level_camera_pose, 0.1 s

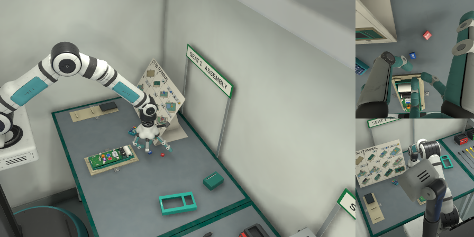R -68 1126 1125, -1 100 0, -53 -1 -85, 27, tips 0 -21 133, 113 -36 129, 13 17 133, -13 17 133, -113 -37 129. Base. Camera 1182, 5 64 77, 100 -7 0
R483782531499600500447499415027t500500500i500500500m500500500r500500500l500500500 B500500500

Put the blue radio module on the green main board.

R485785533500600500427500431026m500499500
